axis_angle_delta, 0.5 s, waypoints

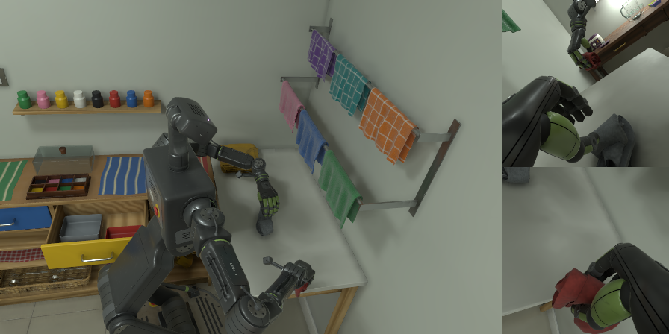R 355 -325 246, 8 4 -100, 84 54 9, 14, tips 14 26 125, 22 54 126, 4 56 126, -13 49 122, -28 50 109. L 414 31 246, -9 -51 -86, 13 85 -51, 24, tips 15 -28 124, 21 -68 125, 4 -67 125, -12 -68 122, -28 -71 110. Base. Camera -252 -944 1383, 40 69 -60, 90 -43 10

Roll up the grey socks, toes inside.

right position: 0.0 0.0 0.0; gripper: 0.1; thumb: 0.1 0.4 -0.1; index: 0.0 -0.2 -0.1; middle: 0.0 -0.1 -0.1; ring: 0.1 0.0 0.0; little: 0.0 0.2 0.0
left position: 0.0 -0.2 -3.3; rotation: -0.99 0.15 -0.03 6.6; gripper: 2.5; thumb: 0.0 0.2 0.0; index: 0.0 0.1 0.0; middle: 0.0 -0.1 0.0; ring: 0.0 -0.1 0.0; little: 0.0 -0.1 0.0
base: -0.1 0.0 0.0
